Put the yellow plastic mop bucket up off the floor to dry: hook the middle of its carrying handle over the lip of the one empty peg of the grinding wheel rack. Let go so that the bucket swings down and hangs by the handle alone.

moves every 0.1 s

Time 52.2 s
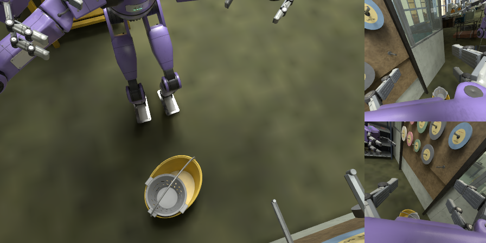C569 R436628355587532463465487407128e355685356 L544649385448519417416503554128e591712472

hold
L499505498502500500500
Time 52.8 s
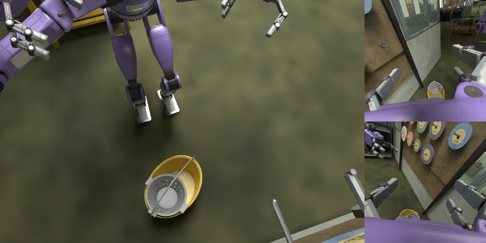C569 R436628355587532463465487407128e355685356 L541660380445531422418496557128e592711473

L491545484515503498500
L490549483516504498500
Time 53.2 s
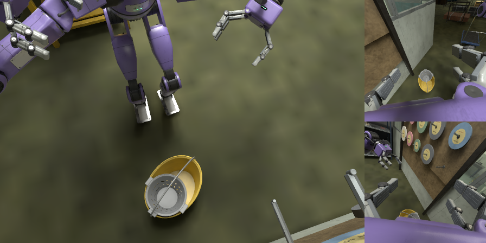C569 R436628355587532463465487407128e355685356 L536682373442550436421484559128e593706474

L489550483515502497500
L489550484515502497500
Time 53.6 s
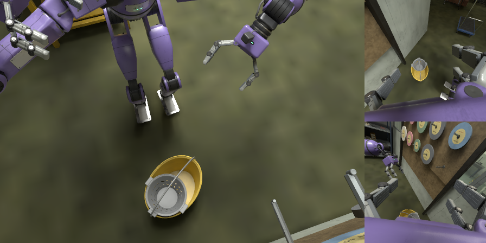C569 R436628355587532463465487407128e355685356 L531704365442566451423475558128e596696469

L489549484513502496500
L489549485512502495500
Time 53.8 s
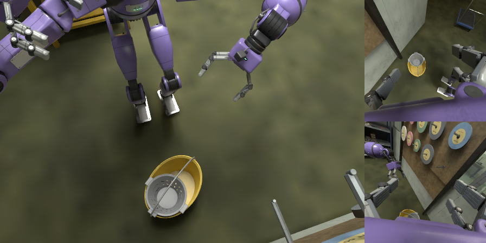C569 R436628355587532463465487407128e355685356 L528715362444572459423472557128e598690464

L489549485510502495460e501502464
L488549484509501495460e497523461
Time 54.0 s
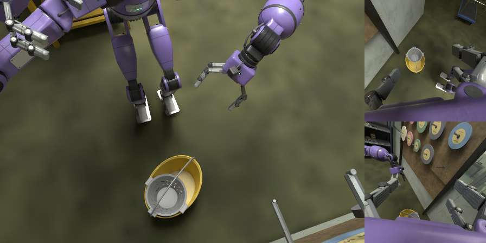C569 R436628355587532463465487407128e355685356 L526727359446577466423470556128e598689456

L488549484509501494460
L487549485508502494500
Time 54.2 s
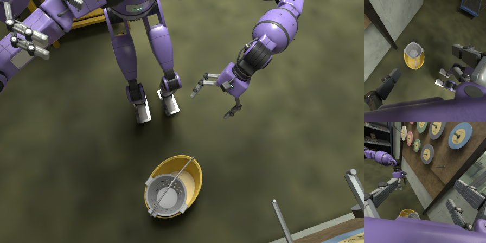C569 R436628355587532463465487407128e355685356 L523738356449581472422469555128e597696447

L487549485507502494500
R500500500 L487549485506501493460
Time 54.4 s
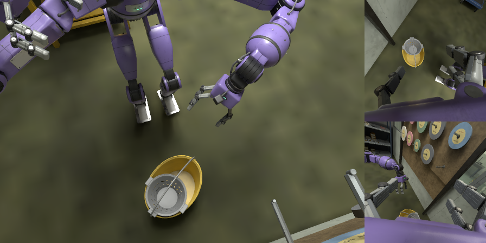C569 R436628355587532463465487407128e355685356 L520749352452585478422470555101e594703439

L487549486505501493470
L487550486503501493500
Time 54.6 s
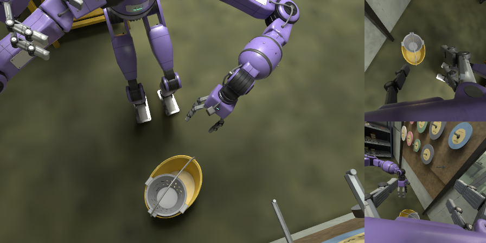C569 R436628355587532463465487407128e355685356 L517760349456588482421472555088e591710433

L487549485502501492500
L487549485501501492500
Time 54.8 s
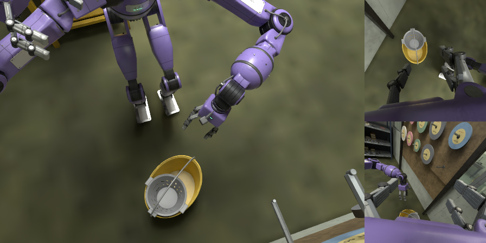C569 R436628355587532463465487407128e355685356 L514771346461591484420476555080e586716427

L487549486500501492500
L487549486499501491500
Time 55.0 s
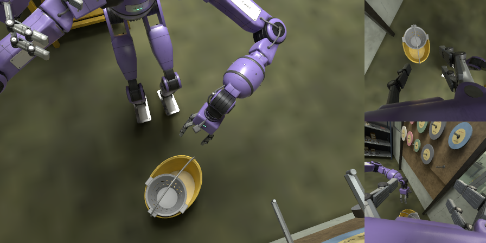C569 R436628355587532463465487407128e355685356 L511782343467593484419481556080e582722423

L488549485498501491500
L488549485497501491500
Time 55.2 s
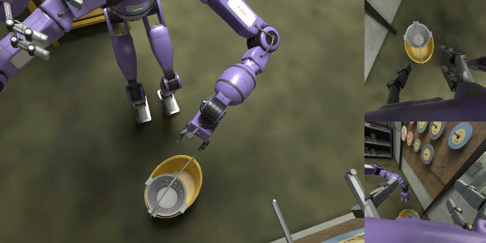C569 R436628355587532463465487407128e355685356 L509793340473595484419487557080e577727419

L488549485496501490500
L488549484494501490500
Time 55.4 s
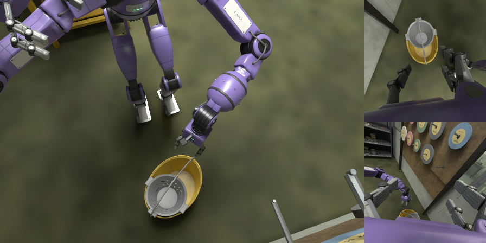C569 R436628355587532463465487407128e355685356 L506804336480596481419494558080e571732415

L488549484493501489500
L489545485493501490500
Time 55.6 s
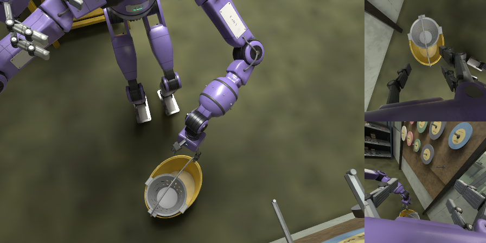C569 R436628355587532463465487407128e355685356 L503815333488596477419504559080e564737413

L490540486493501491500
L492534489493501492500
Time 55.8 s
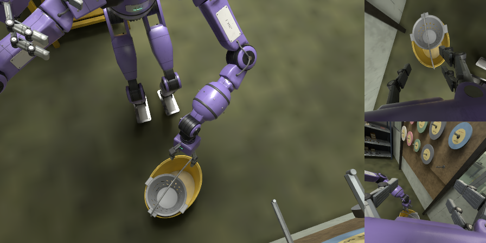C569 R436628355587532463465487407128e355685356 L501824330494596472420512559080e558741411

L493528491494501493500
L495521492495501495500
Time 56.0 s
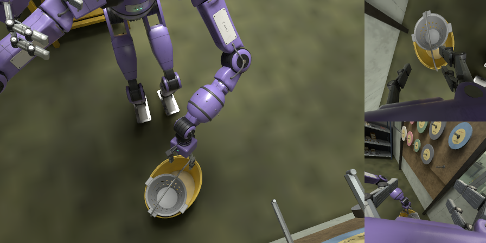C569 R436628355587532463465487407128e355685356 L500830329498595469422518560080e553744410

L497515494496500497500
L498509497497500498500
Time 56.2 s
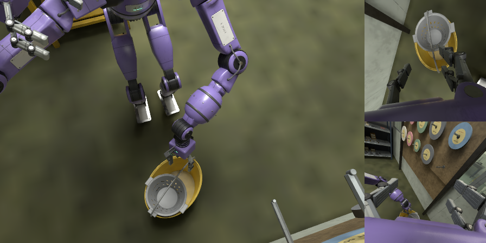C569 R436628355587532463465487407128e355685356 L499833327500594466422521559080e550746409

hold
hold
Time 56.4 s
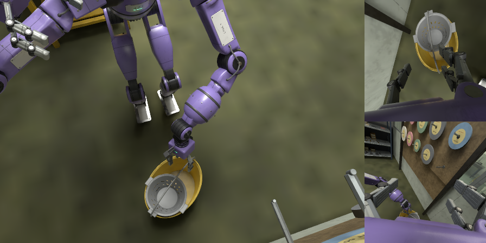C569 R436628355587532463465487407128e355685356 L499833327500594466422522559080e550746409

hold
hold
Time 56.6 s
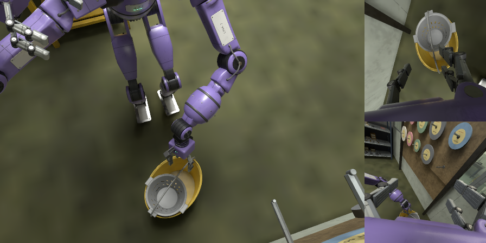C569 R436628355587532463465487407128e355685356 L499833327500594466422522559080e550746410

R500501500 L500501500
R500507499e490505509 L500507501e499508501
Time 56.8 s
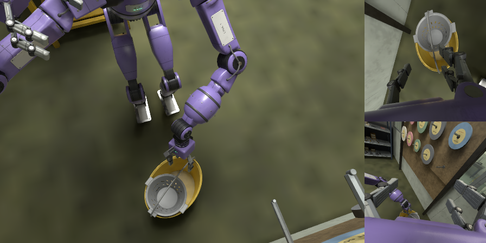C569 R436628355587532463465487407128e355685356 L499833327500594465422522559080e550746410

R500515498e481512515 L499516502e499518503
R500522499501500500500e482517515 L499523503501500500500e498525503
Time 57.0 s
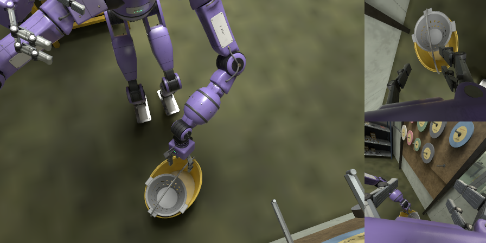C569 R436633354587532463465487407128e351688359 L499838328500594466422522559080e549750410

R500524500e487521512 L500525500e497526503
R500523500e490521509 L501524499e498525502
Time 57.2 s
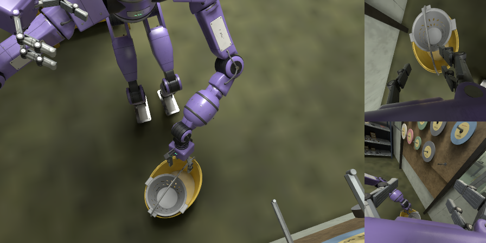C569 R436638354587533463465488407128e348692362 L499844328500594467422521559080e549756411

R500520500e491519508 L501520499e500524502
R500515501e491513507 L501514498499500500500e502522502
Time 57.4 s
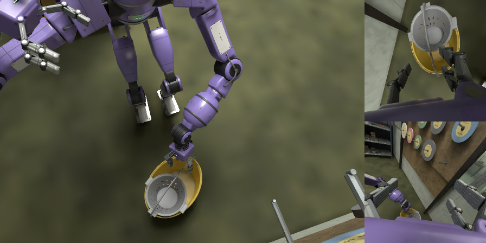C569 R436643354587532463465487407128e346697364 L499848328500594466422521559080e548761411

R499507502499500500500e493505507 L501506498e502514501
Re495501505
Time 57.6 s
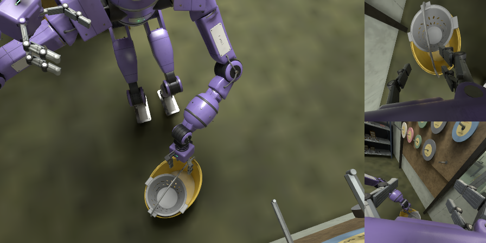C569 R436643355587532462465487407128e345698365 L499848327500594466422522559080e549765412

L500499499
hold
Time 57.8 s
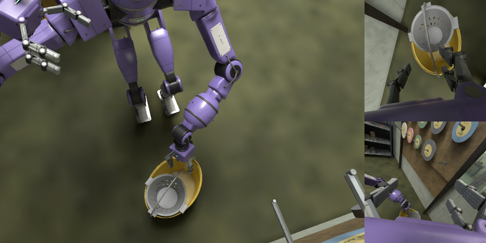C569 R436643355587532462465487407128e344698366 L499848327500594466422522559080e549765411

hold
L500508502500500500490
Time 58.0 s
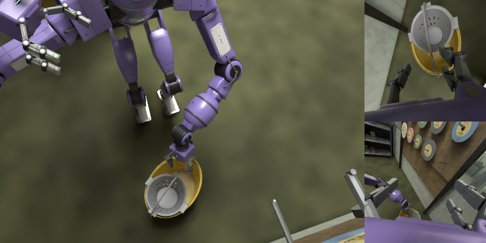C569 R436643355587532463465487407128e344698366 L499849327500594466422522559080e549765411

L499517504499500501500
L499527505499501502500
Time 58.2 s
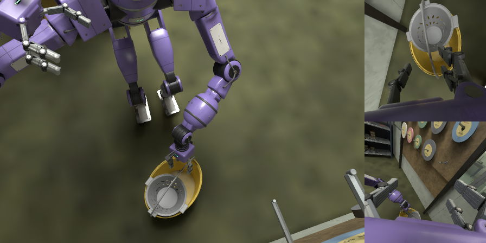C569 R436643355587532463465487407128e344698366 L499853328499594465422521559072e548766412

L499533502499501502500
L498538498499501503500
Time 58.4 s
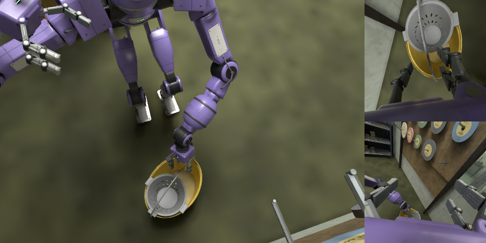C569 R436643355587532463465487407128e344698366 L499861328497594465422520560070e545768413

L497540495499501503500
L498535493499501502500
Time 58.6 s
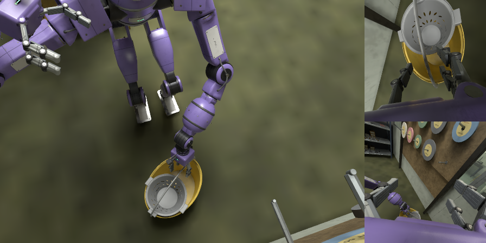C569 R436643355587532462465487407128e344698366 L498870327495593464422519560070e540769412

L498528491
L498522491
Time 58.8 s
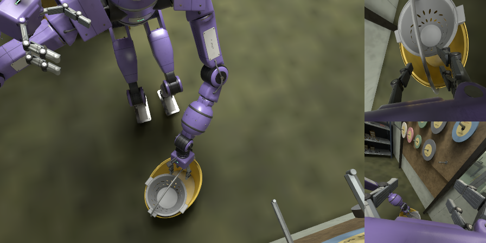C569 R436643355587532462465487407128e344698366 L498876325494593464422518560070e535770409

L498518493
L499514496
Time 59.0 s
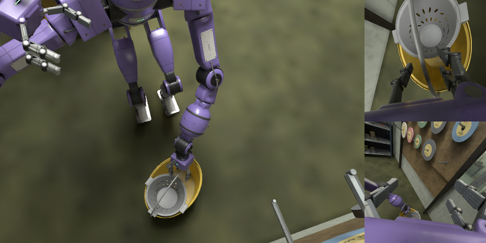C569 R436643355587532462465487407128e344698366 L497880324494593464422518560070e530770406

L500509496
L500505498
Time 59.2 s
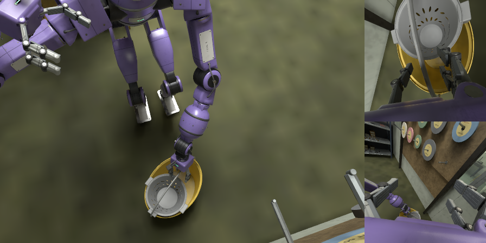C569 R436643355587532462465487407128e344698366 L497882323494593464422519560070e527770405

hold
hold
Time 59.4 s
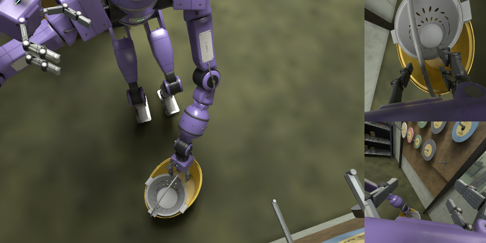C569 R436643355587532463465487407128e344698366 L497882323494593464422519560070e526770405

hold
L500500500500500501460
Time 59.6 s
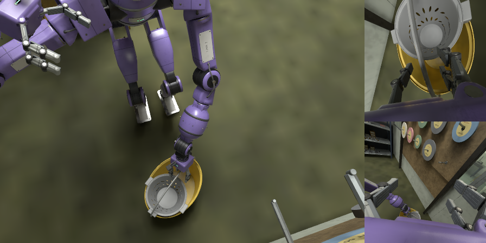C569 R436643355587532463465487407128e344698366 L497882323494593464422518560070e526770405

L500500500500500501460
L500500500500500500460
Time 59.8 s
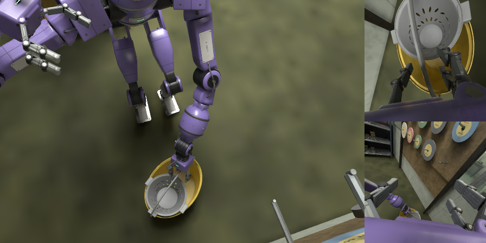C569 R436643355587532463465487407128e344698366 L497882323494593464422518560069e526770405

hold
L500500500500500500460
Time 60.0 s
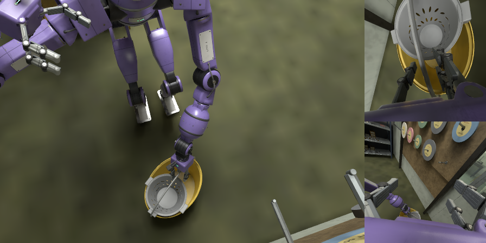C569 R436643355587532463465487407128e344698366 L497882323494593464422518560040e526770405

L500500500500500500460
L500500500500500500470
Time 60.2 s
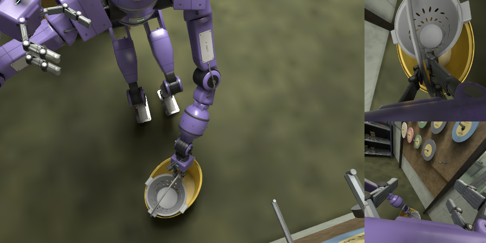C569 R436643355587532463465487407128e344698366 L497882323494593464422518560008e526770405

hold
hold
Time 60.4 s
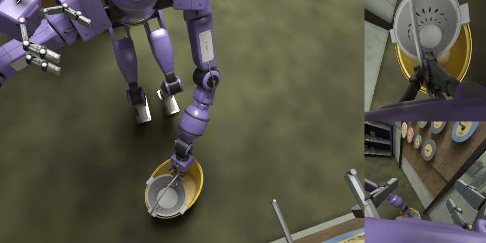C569 R436643355587532463465487407128e344698366 L497882323493593464422518560004e526770405

hold
L501499500
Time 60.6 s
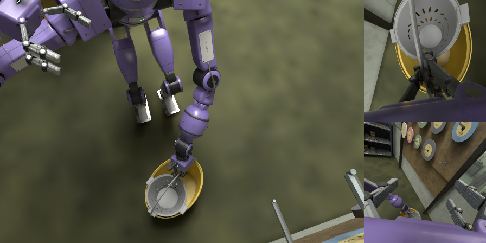C569 R436643355587532463465487407128e344698366 L497882323493593464422518560001e526770405

L501494500
L501488500
